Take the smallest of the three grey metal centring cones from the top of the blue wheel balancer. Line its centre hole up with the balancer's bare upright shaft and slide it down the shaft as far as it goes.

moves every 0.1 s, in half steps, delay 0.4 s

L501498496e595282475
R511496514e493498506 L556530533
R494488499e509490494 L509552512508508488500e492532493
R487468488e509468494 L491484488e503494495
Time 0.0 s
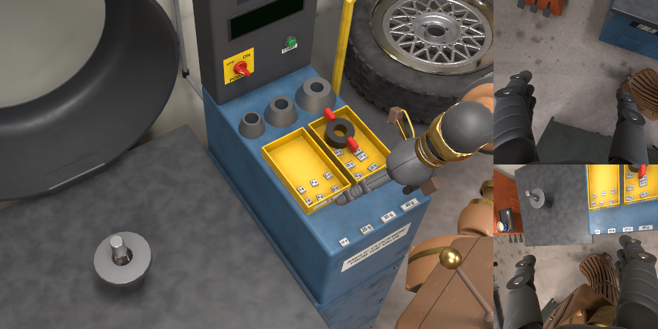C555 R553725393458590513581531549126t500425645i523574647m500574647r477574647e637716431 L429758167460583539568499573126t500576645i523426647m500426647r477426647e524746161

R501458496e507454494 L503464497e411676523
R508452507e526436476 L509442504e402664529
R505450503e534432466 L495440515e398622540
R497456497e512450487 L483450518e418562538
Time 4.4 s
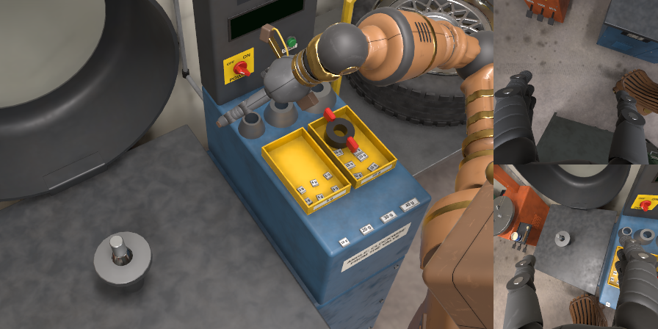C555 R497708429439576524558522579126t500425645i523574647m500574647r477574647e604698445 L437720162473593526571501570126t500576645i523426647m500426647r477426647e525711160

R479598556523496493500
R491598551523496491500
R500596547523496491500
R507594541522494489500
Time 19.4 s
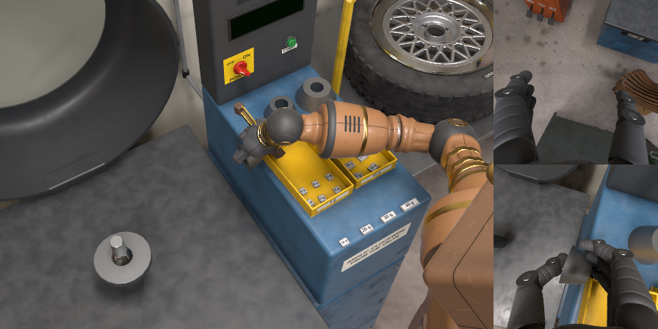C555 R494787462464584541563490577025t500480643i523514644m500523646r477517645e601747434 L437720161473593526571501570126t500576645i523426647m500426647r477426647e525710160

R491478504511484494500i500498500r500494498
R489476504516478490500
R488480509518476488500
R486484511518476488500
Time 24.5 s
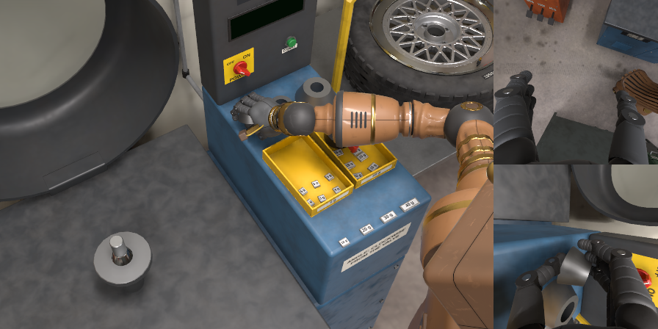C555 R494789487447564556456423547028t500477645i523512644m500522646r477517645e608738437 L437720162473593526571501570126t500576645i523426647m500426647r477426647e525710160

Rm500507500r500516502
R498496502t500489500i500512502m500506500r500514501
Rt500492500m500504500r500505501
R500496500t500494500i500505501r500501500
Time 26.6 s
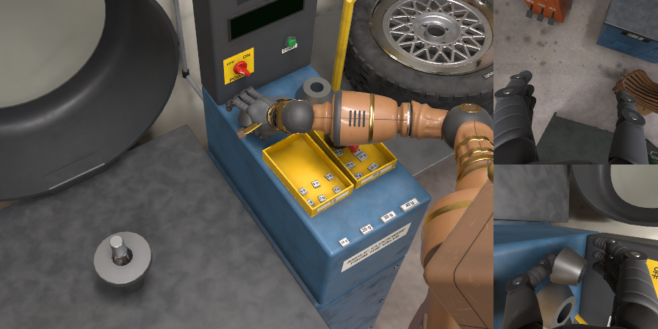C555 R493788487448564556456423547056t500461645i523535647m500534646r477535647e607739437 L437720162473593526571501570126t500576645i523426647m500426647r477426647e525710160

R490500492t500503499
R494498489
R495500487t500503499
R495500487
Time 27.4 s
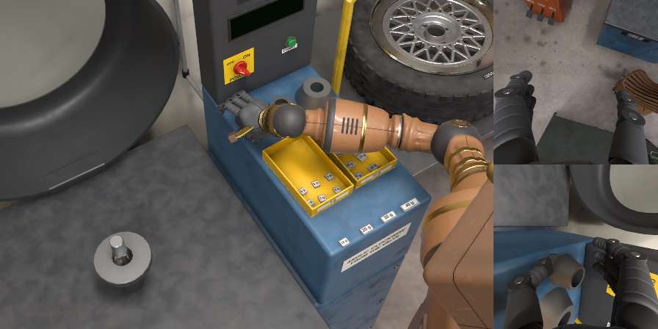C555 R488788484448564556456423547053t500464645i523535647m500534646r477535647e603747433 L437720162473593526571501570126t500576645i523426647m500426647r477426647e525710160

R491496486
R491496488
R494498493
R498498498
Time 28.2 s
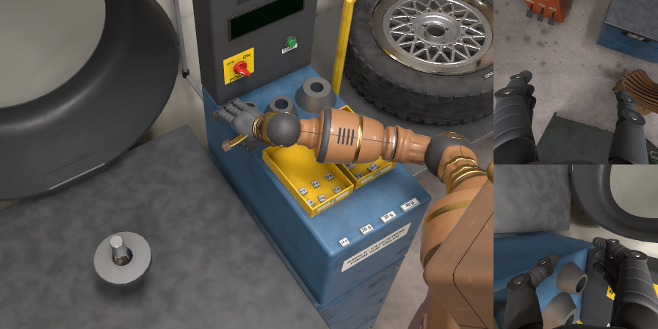C555 R485788478448564556456423547053t500464645i523535647m500534646r477535647e600753430 L437720162473593526571501570126t500576645i523426647m500426647r477426647e525710160

R502496500495510505500t500483500i500517500m500517500r500516500
R504494499492514510500t500480500i500519500m500519500r500519500
R506494501490516512500t500485500m500514500
R509492502488520513500
R509492502485524516500
R509492504483526516500
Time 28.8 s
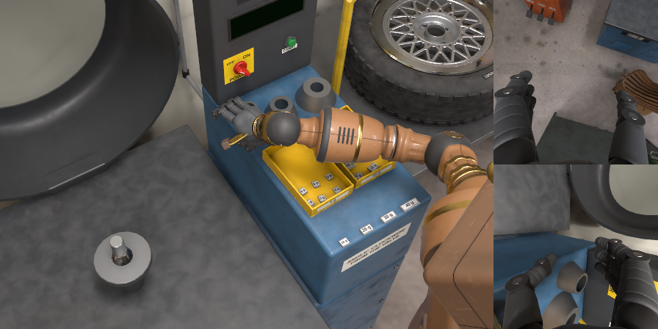C555 R485787478448564556459424550066t500458645i523541647m500541647r477541647e600753430 L437720162473593526571501570126t500576645i523426647m500426647r477426647e525710160

R511494504485526516500
R511494506485526516500
R512498508485526516500
R512498508485526516500
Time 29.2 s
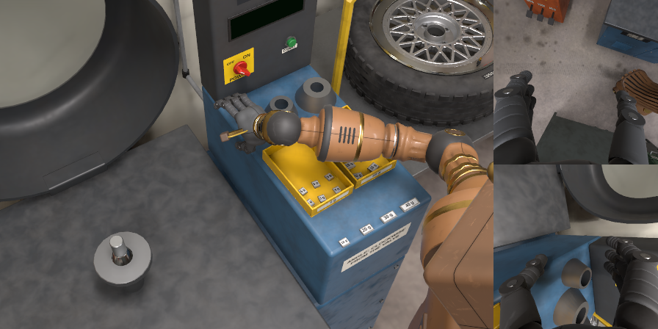C555 R487786479450565558475425562093t500444645i523554647m500555647r477554647e601751431 L437720162473593526571501570126t500576645i523426647m500426647r477426647e525710160

R510500508485524517500
R510500508485524517500
R512500508485526516500
R512502508485526516500
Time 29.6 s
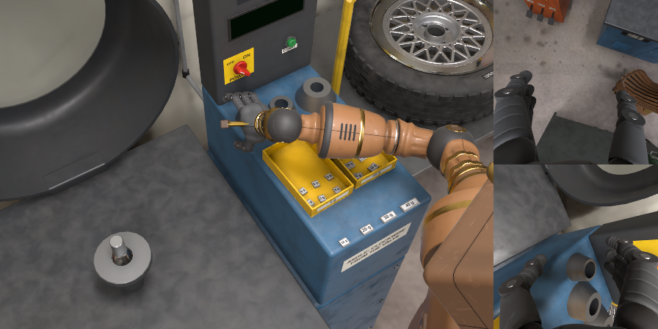C555 R489785480454566559497432573094t500443645i523554647m500555647r477555647e601750432 L437720162473593526571501570126t500576645i523426647m500426647r477426647e525710160

R510504510483524516500
R508506510483524516500
R508506509485524516500
R508512510490520512500
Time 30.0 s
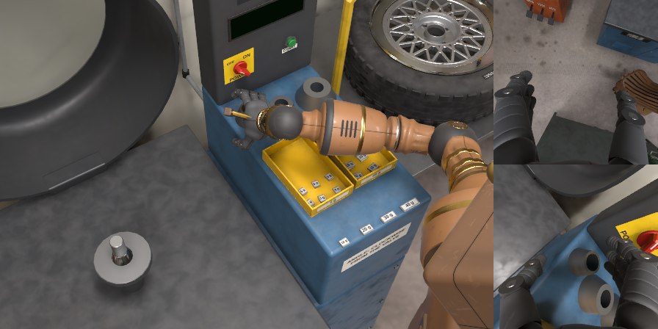C555 R492785482457568560519442579094t500443645i523554647m500555647r477555647e601748433 L437720162473593526571501570126t500576645i523426647m500426647r477426647e525710160

R507516515493512508500
R503522514497506503500
R501524512
R498522509
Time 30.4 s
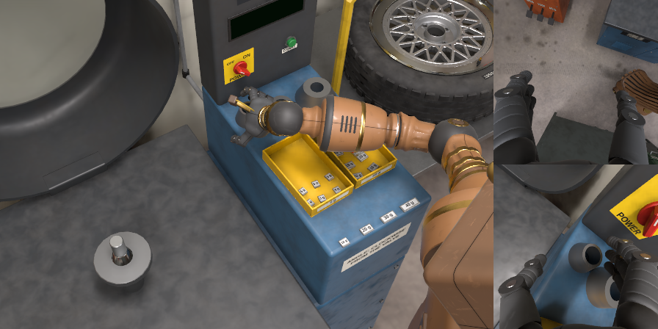C555 R493787484460570559540456580094t500443645i523554647m500555647r477555647e601747434 L437720162473593526571501570126t500576645i523426647m500426647r477426647e525710160

R497518507
R499516504
R499512504
R498508500m500497500
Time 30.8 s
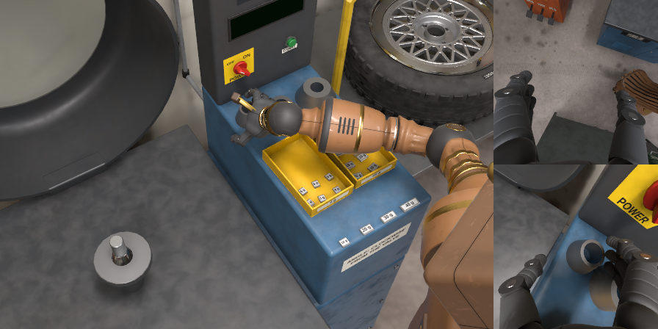C555 R494791487461571559547460579094t500443645i523555647m500555647r477555647e601749432 L437720162473593526571501570126t500576645i523426647m500426647r477426647e525710160

R497504497t500503500m500499500
R496500493t500507500i500498500m500496501r500498500
R496500493t500513500i500495500m500492501r500494500
R497500495t500521500i500490501m500486502r500489501
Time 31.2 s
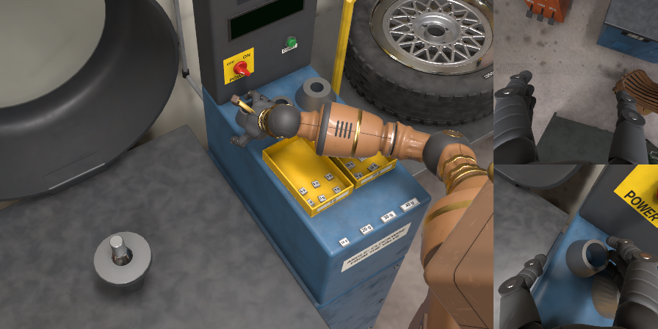C555 R494795488461571559547460579097t500443645i523555647m500558646r477555647e599752431 L437720162473593526571501570126t500576645i523426647m500426647r477426647e525710160

Rt500526497i500487500m500483501r500486500
Rt500491500i500503500m500497500r500502500
Rt500488500i500502499r500501499
Rt500499501i500498500m500499500r500497500
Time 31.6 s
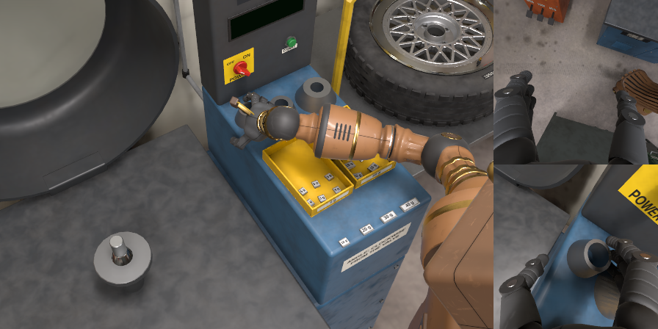C555 R493795487461570559547459579093t500449645i523553647m500559646r477554647e599753430 L437720162473593526571501570126t500576645i523426647m500426647r477426647e525710160

R502498502t500522497i500484499m500486500r500484499
Rt500536492i500478498m500479499r500478498
Rt500499499i500497500m500496500r500497500
R502500502500500500500t500496500i500503500m500497500
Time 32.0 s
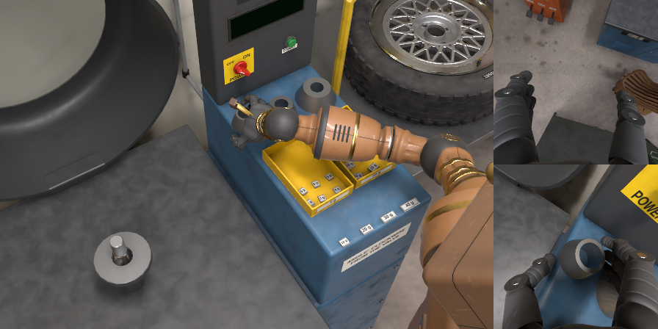C555 R493795487461571559547460579079t500454646i523549647m500550647r477548647e598754430 L437720161473593526571501570126t500576645i523426647m500426647r477426647e525710160

Rt500495500r500503500
Rt500497500m500496499r500502500
Rm500496499r500501500
Rm500496499
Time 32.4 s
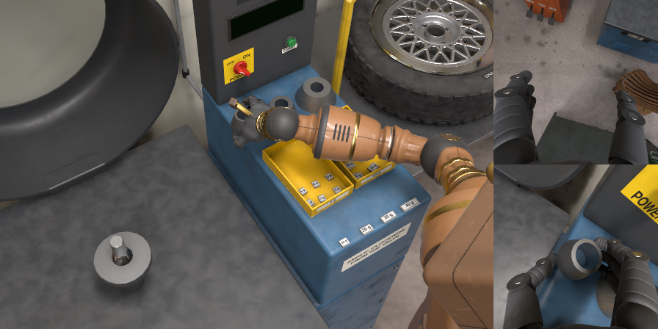C555 R493795487461571559547460579062t500463645i523537647m500542647r477537646e598754430 L437720161473593526571501570126t500576645i523426647m500426647r477426647e525710160

hold
Rt500501500m500496500
hold
Rt500504500i500496500m500498500r500496500
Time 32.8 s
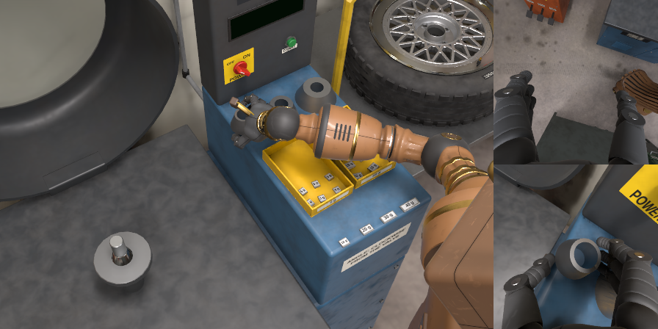C555 R493795487461571559547460579066t500458645i523540647m500541646r477540646e599753430 L437720162473593526571501570126t500576645i523426647m500426647r477426647e525710160

Rt500501500i500495500m500499500r500495500
Ri500495500m500500501r500495500
Ri500495500r500495500
Rt500501500i500499500m500499500r500499500
Rt500510499i500496499m500495499r500496499
Rt500520497i500491499m500490499r500492499
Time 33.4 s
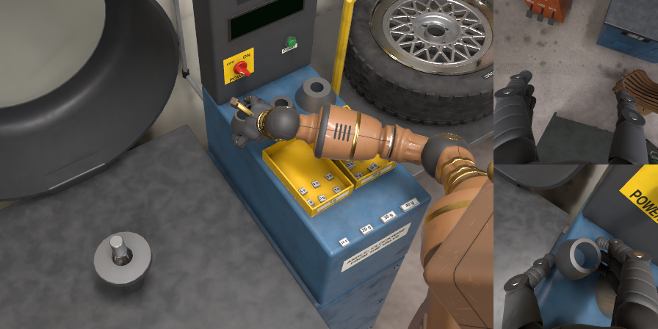C555 R493795487461571559547460579065t500458645i523538647m500541646r477538647e599753430 L437720162473593526571501570126t500576645i523426647m500426647r477426647e525710160

Rt500526494i500487498m500487498r500488498
Rr500488498
Rt500525494i500486498m500485498r500486498
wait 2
R502494500
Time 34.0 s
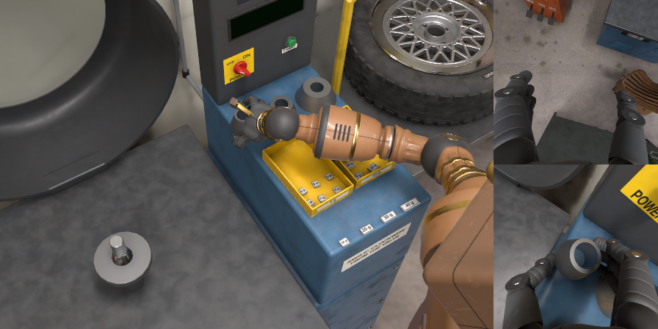C555 R493795487461571559547460579061t500461645i523535646m500540647r477535646e599754430 L437720162473593526571501570126t500576645i523426647m500426647r477426647e525710160

R502490500
R500482500
R500476500
R498470498
R492468493
R483472487500496500500
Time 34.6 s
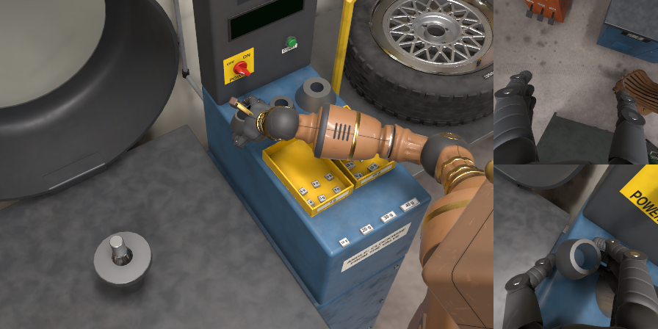C555 R493795487461571559547460579061t500461645i523534647m500540647r477534646e599753430 L437720162473593526571501570126t500576645i523426647m500426647r477426647e525710160

R476478483500494500500
R471484480500494500500
R471488482500494500500
R476492483500494500500
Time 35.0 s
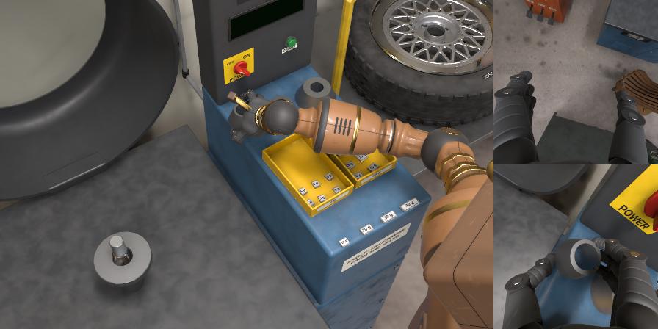C555 R492789486461571559546460579061t500461645i523533647m500540647r477534646e598751431 L437720162473593526571501570126t500576645i523426647m500426647r477426647e525710160

R481494486500494500500
R490494492
R497494497
hold
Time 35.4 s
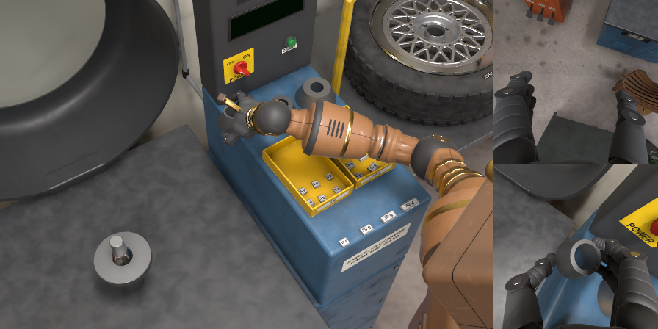C555 R485787482458571557543460581061t500461645i523533647m500540647r477534646e594755429 L437720162473593526571501570126t500576645i523426647m500426647r477426647e525710160

R502496498
R502496498
R494496489502494502500
R483498477502488500500
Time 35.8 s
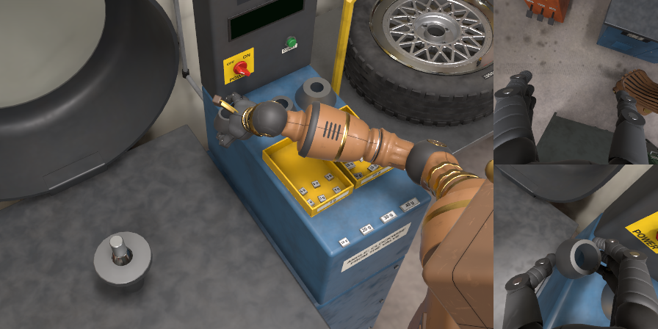C555 R483787481457571556541460582061t500461645i523533647m500540647r477534646e591757428 L437720162473593526571501570126t500576645i523426647m500426647r477426647e525710160

R474500465500484500500
R464498455500478500500
R453498445502472498500
R448502438502468498500
R445504434502466498500
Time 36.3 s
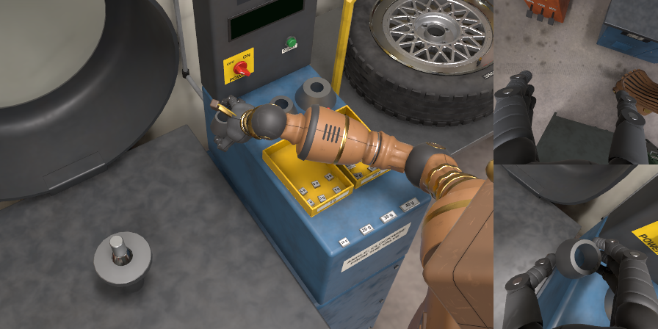C555 R481787478454571554536460584061t500461645i523533647m500540647r477534647e591758427 L437720162473593526571501570126t500576645i523426647m500426647r477426647e525710160

R445502434502466500500
R445504434500466500500
R447506434500466498500
R445506436500466498500
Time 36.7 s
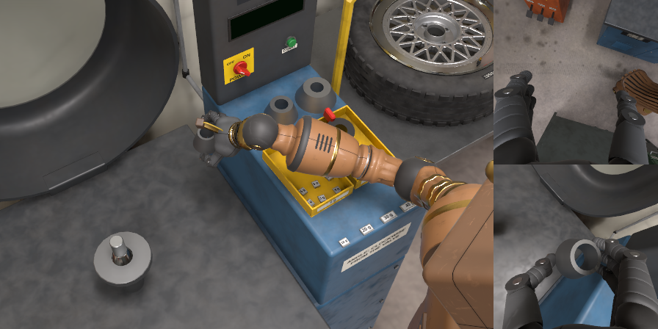C555 R470788466445571543517458589061t500461645i523533647m500540647r477534647e585763422 L437720162473593526571501570126t500576645i523426647m500426647r477426647e525710160

R445506436502466498500
R445506434502466500500
R445506434500466500500
R448508438500468498500
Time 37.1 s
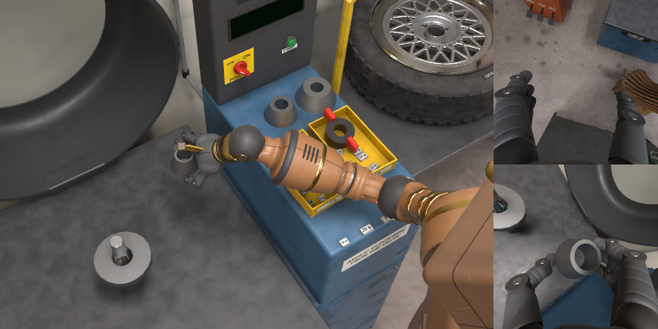C555 R458790451436572528493458590061t500461645i523533647m500540647r477534647e577769415 L437720162473593526571501570126t500576645i523426647m500426647r477426647e525710160

R453506443502470498500
R458506450502474500500
R464504459500478500500
R472502467500482500500
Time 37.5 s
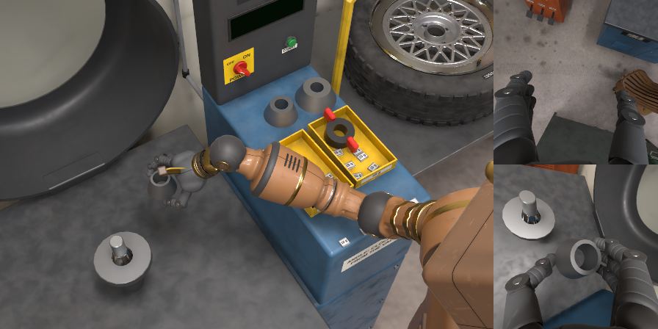C555 R447792438432572514472457586061t500461645i523533647m500540647r477534647e566773407 L437720162473593526571501570126t500576645i523426647m500426647r477426647e525710160

R480500476500488500500
R491498486500494500500
hold
hold
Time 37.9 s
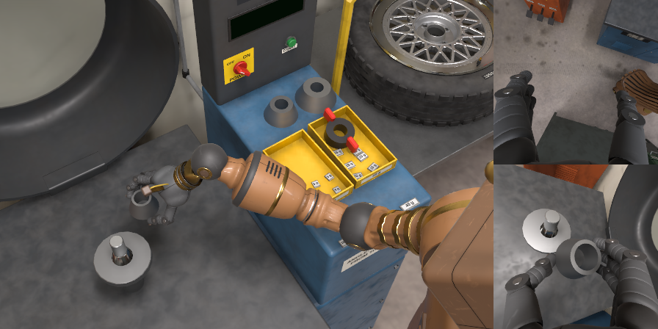C555 R436795426432573500454457578061t500461645i523533647m500540647r477534647e556773400 L437720162473593526571501570126t500576645i523426647m500426647r477426647e525710160

hold
hold
hold
hold
hold
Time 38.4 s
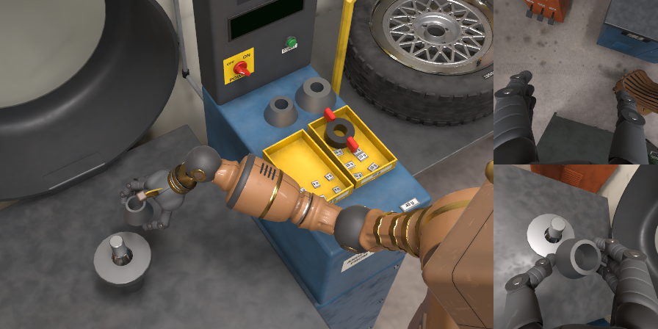C555 R434795423432573497450457576061t500461645i523533647m500540647r477534647e553772398 L437720162473593526571501570126t500576645i523426647m500426647r477426647e525710160

R492496490498500498500
R481496480493500495500
R468496466488500492500
R461498459485500489500
R460498457485500489500
R465498462488500490500
R473504471492500493500
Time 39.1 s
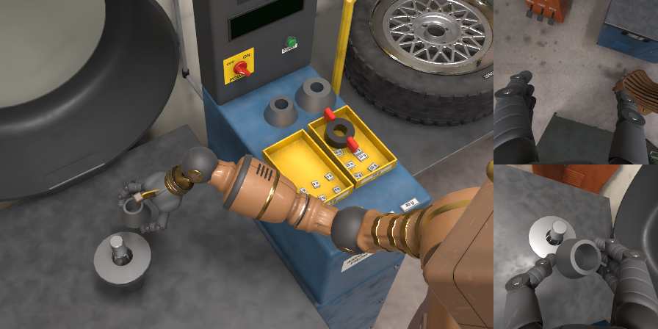C555 R432795421433574495450460577061t500461645i523533647m500540647r477534647e550772397 L437720162473593526571501570126t500576645i523426647m500426647r477426647e525710160

R481510480495500497500
R491512488
R499510494
hold
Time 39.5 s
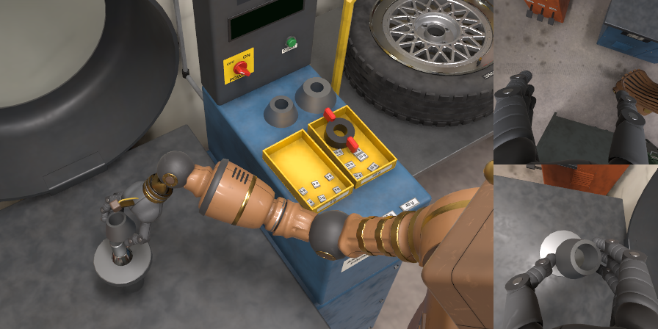C555 R424796412440579487447472580061t500461645i523533647m500540647r477534647e539767392 L437721162473593526571501570126t500576645i523426647m500426647r477426647e525710160

hold
hold
R502498502
R502500502
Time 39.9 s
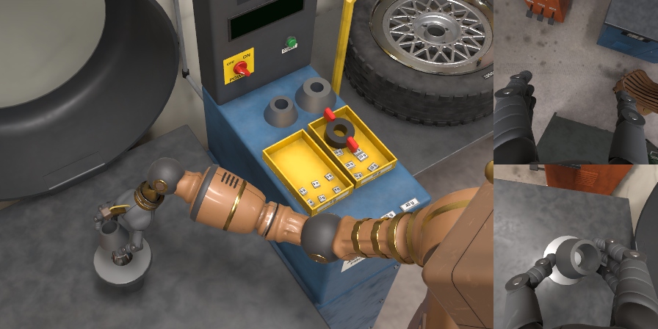C555 R421799409441579485446475581061t500461645i523533647m500540647r477534647e536765389 L437720162473593526571501570126t500576645i523426647m500426647r477426647e525710160

R504500501
R504500499
R502502500
R502502500
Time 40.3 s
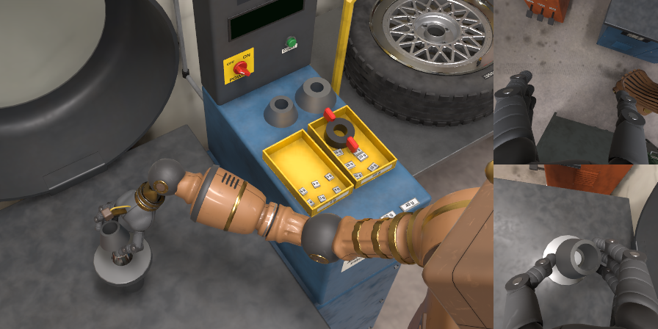C555 R421800409441579485446475581061t500461645i523533647m500540647r477534647e536766389 L437720162473593526571501570126t500576645i523426647m500426647r477426647e525710160

R502502500
R503500497500500500500
R503500497
R503500497504500501500
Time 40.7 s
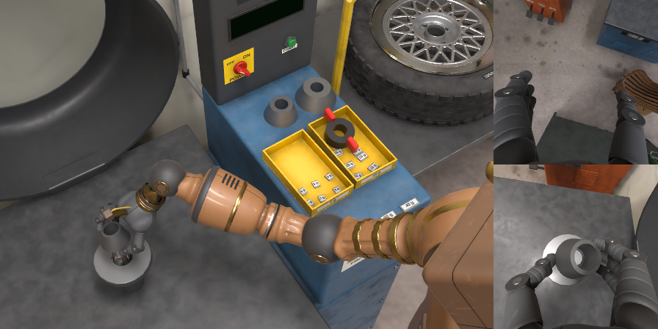C555 R421801410441579485446475581061t500461645i523533647m500540647r477534647e536766389 L437720162473593526571501570126t500576645i523426647m500426647r477426647e525710160

R503502497507500505500
R503504497512500508500
R503506497514500509500
R503506497514500509500
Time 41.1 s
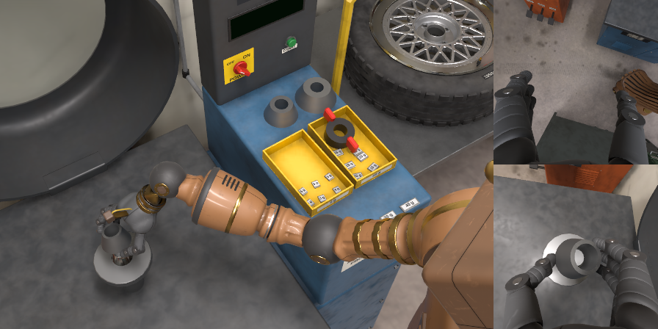C555 R421803409441580486446475581061t500461645i523533647m500540647r477534647e536766389 L437720162473593526571501570126t500576645i523426647m500426647r477426647e525710160

R502506498512500510500
R502508498512500508500
R502506500
R502506500503500503500
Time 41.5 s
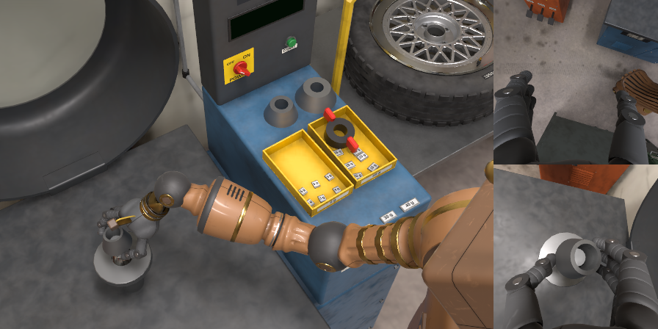C555 R422805409437577492448465578061t500461645i523533647m500540647r477534647e539770387 L437720162473593526571501570126t500576645i523426647m500426647r477426647e525710160

R502506500
R504508499
R502506500
R502506500
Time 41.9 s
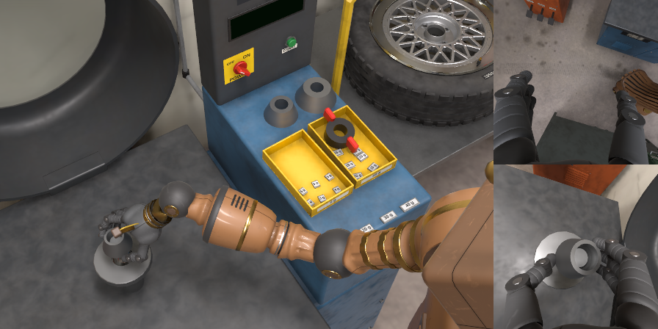C555 R421807409434575497450458576061t500461645i523533647m500540647r477534647e542772384 L437720162473593526571501570126t500576645i523426647m500426647r477426647e525710160

R502506500
R502506500
R502506500
R502506500
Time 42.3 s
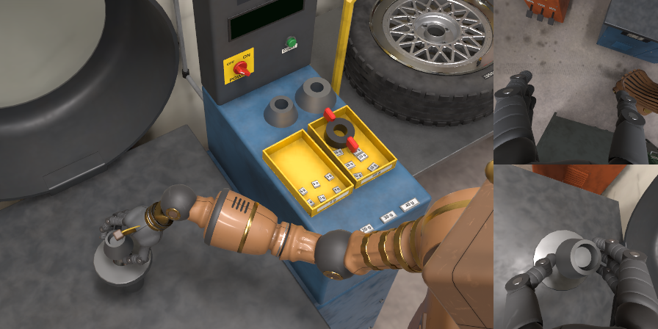C555 R421809409433574497450457575061t500461645i523533647m500540647r477534647e542773384 L437720162473593526571501570126t500576645i523426647m500426647r477426647e525710160

R502506500
R502506500
R502506500
R502506500
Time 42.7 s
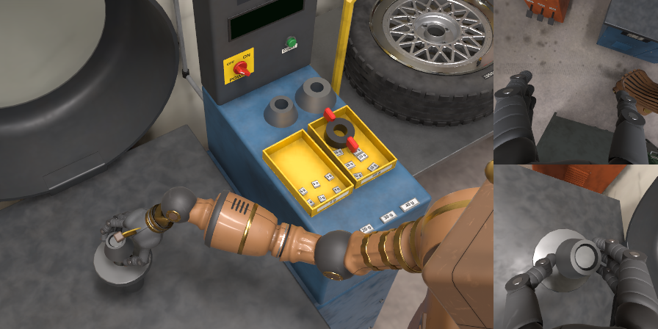C555 R421812409433574497450457575061t500461645i523533647m500540647r477534647e542773384 L437720162473593526571501570126t500576645i523426647m500426647r477426647e525710160

R502506500
R502506500
R504510499
R504514499
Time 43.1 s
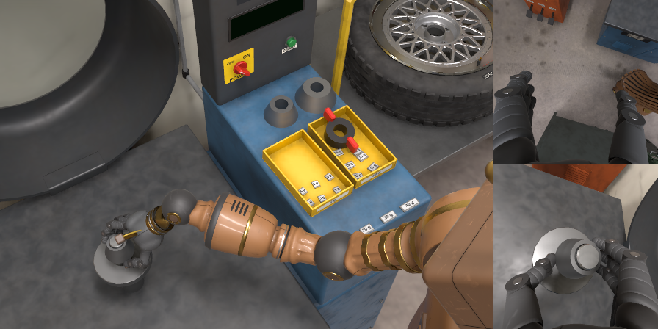C555 R421814409433574497450457575061t500461645i523533647m500540647r477534647e542773384 L437720162473593526571501570126t500576645i523426647m500426647r477426647e525710160

R500498500500500500500
R502496500500500498500
hold
hold
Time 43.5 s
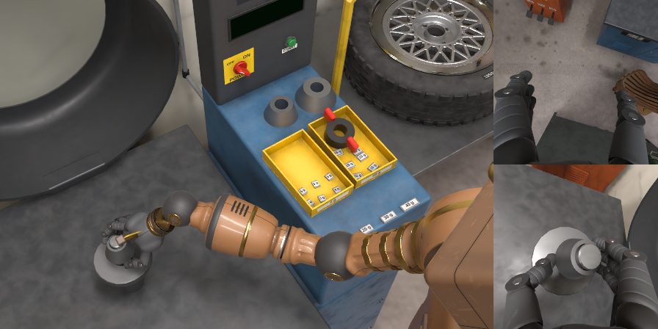C555 R421815409432574498450457575060t500462644i523533647m500540647r477534646e542773384 L437720161473593526571501570126t500576645i523426647m500426647r477426647e525710160

hold
hold
R502500500t500519496i500490498m500488499r500489498
Rt500507499i500496499m500495500r500496499
